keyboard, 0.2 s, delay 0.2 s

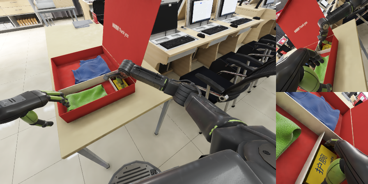R -123 503 503, -1 100 0, -52 0 85, 96, tips 15 -23 117, 21 117 117, 4 118 119, -12 118 114, -28 115 94. L -277 325 187, 11 97 22, -46 25 -85, 59, tips 15 -10 125, 21 -84 126, 4 -84 125, -12 -85 121, -27 -87 109. Base. Head -16 49. Camera 522, 0 75 66, 100 0 0

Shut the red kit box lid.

R> r17 s1 l1
